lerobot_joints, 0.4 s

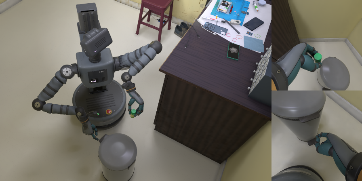R joints 50 55 -87 128 -149 62 -71, 333 -78 287, -19 47 -86, 92 -23 -33, 0, tips 33 78 95, 29 110 121, 5 40 64, -10 37 59, -22 37 54. L joints -21 137 42 137 -105 67 -23, 434 156 599, 50 -39 -77, -56 -83 6, 18, tips 15 -28 124, 21 -60 125, 4 -62 125, -12 -55 122, -28 -57 110. Torso joints 208. Camera 1088 -80 1774, -56 20 -80, 27 96 5
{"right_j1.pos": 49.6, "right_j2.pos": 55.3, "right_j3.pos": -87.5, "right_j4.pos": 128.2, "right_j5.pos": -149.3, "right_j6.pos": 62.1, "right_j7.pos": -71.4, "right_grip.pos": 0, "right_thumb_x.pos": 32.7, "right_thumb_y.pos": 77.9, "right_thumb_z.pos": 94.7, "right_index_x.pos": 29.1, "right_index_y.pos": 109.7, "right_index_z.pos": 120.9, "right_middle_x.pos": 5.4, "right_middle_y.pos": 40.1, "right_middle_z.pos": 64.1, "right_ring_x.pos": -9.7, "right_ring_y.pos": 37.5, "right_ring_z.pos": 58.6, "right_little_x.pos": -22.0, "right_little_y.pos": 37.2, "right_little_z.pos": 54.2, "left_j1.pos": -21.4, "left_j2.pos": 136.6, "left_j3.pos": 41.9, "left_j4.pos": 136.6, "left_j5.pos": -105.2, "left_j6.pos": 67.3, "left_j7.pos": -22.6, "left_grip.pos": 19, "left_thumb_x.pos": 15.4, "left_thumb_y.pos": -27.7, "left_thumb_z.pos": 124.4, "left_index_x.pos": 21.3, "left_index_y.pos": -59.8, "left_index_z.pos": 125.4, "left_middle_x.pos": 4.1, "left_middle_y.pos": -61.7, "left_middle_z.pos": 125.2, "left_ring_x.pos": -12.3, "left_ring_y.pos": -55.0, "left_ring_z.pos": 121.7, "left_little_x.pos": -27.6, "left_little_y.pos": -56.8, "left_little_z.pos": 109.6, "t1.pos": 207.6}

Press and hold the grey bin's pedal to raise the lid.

{"right_j1.pos": 50.2, "right_j2.pos": 55.7, "right_j3.pos": -86.9, "right_j4.pos": 129.2, "right_j5.pos": -148.3, "right_j6.pos": 62.9, "right_j7.pos": -71.7, "right_grip.pos": 0, "right_thumb_x.pos": 33.5, "right_thumb_y.pos": 78.1, "right_thumb_z.pos": 94.5, "right_index_x.pos": 29.1, "right_index_y.pos": 109.5, "right_index_z.pos": 121.0, "right_middle_x.pos": 5.4, "right_middle_y.pos": 40.3, "right_middle_z.pos": 64.3, "right_ring_x.pos": -9.7, "right_ring_y.pos": 37.5, "right_ring_z.pos": 58.6, "right_little_x.pos": -21.8, "right_little_y.pos": 37.2, "right_little_z.pos": 54.1, "left_j1.pos": -20.7, "left_j2.pos": 136.5, "left_j3.pos": 42.4, "left_j4.pos": 136.0, "left_j5.pos": -103.8, "left_j6.pos": 67.5, "left_j7.pos": -24.0, "left_grip.pos": 3, "left_thumb_x.pos": 16.3, "left_thumb_y.pos": -43.7, "left_thumb_z.pos": 119.5, "left_index_x.pos": 20.6, "left_index_y.pos": -49.7, "left_index_z.pos": 122.0, "left_middle_x.pos": 4.1, "left_middle_y.pos": -55.4, "left_middle_z.pos": 122.8, "left_ring_x.pos": -12.3, "left_ring_y.pos": -55.0, "left_ring_z.pos": 121.7, "left_little_x.pos": -27.6, "left_little_y.pos": -56.8, "left_little_z.pos": 109.6, "t1.pos": 164.1}
